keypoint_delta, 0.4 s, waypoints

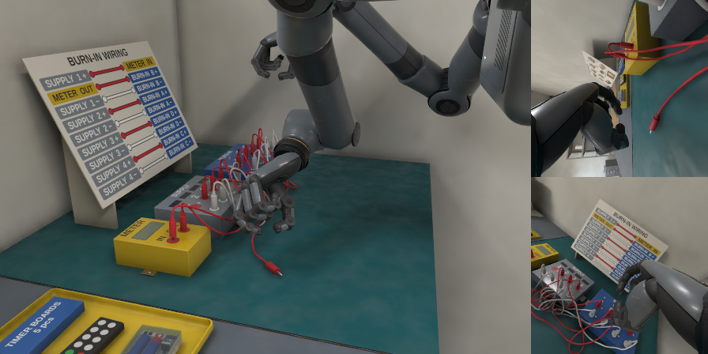R 18 164 1073, -13 98 -15, -99 -11 11, 7, tips 18 30 108, 25 63 109, 6 44 75, -13 40 67. L 6 349 680, 17 70 -69, 90 18 40, 7, tips 18 -30 108, 25 -63 109, 6 -44 75, -13 -40 67. Base. Camera 424, 0 35 94, 100 0 0

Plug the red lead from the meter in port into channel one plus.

R500500500t500500500i500499500m500500499r500500501 L503572503503499499496496496t500500500i500500500m500500500r500500500 B500500500
